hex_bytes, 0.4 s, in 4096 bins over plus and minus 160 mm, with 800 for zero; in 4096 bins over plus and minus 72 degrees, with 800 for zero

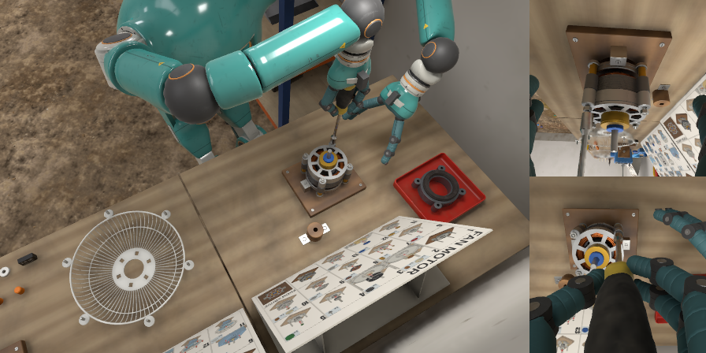R 145 674 525, 1 100 0, 85 0 53, 15, tips 0 -17 145, 12 15 146, -12 16 146. L 227 796 531, -50 82 -28, 49 -1 -87, 126, tips 0 75 146, 12 -74 147, -12 -74 147. Base. Camera 930, -2 88 47, 100 3 0

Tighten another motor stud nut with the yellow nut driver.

8048257FB8047FF24DFF0800800800800800800800800800800800800800800800000800800800800800800800800800800800800
